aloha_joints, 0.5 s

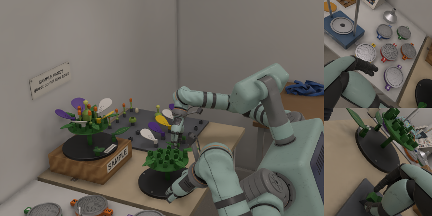R joints 83 65 -44 81 143 -99 -30, 612 -214 803, 0 1 -100, -5 100 1, 13, tips 13 22 104, 13 58 105, 5 37 62. L joints 158 147 -75 133 -98 123 -108, 329 352 1038, 36 -80 -48, -52 -60 62, 81, tips 13 10 103, 18 -89 104, 3 -89 105. Torso joints 72. Base. Camera -77 1222 1680, 43 -81 -41, -89 -46 -3
[2.760, 2.559, -1.313, 2.325, -1.710, 2.142, -1.890, 1.00, 0.013, 0.010, 0.103, 0.018, -0.089, 0.104, 0.003, -0.089, 0.105, 1.451, 1.127, -0.769, 1.408, 2.497, -1.725, -0.518, 0.16, 0.013, 0.022, 0.104, 0.013, 0.058, 0.105, 0.005, 0.037, 0.062, 0.072, 0.000, 0.000, 0.000]

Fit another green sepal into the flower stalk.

[2.760, 2.559, -1.314, 2.326, -1.710, 2.141, -1.890, 1.00, 0.013, 0.010, 0.103, 0.018, -0.089, 0.104, 0.003, -0.089, 0.105, 1.449, 1.127, -0.769, 1.408, 2.496, -1.724, -0.520, 0.07, 0.013, 0.026, 0.105, 0.014, 0.050, 0.105, 0.005, 0.037, 0.062, 0.072, 0.000, 0.000, 0.000]
